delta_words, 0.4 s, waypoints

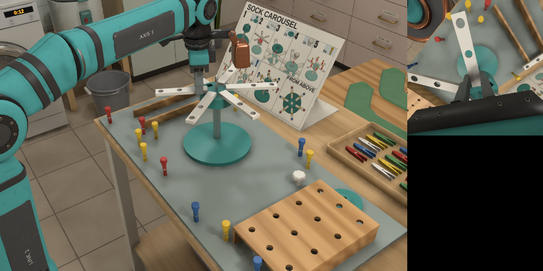R -29 591 989, 0 100 0, -9 0 100, 22. Camera 807, -2 61 79, 100 3 0

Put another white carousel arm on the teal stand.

R down 2 tipaway 0 open 10
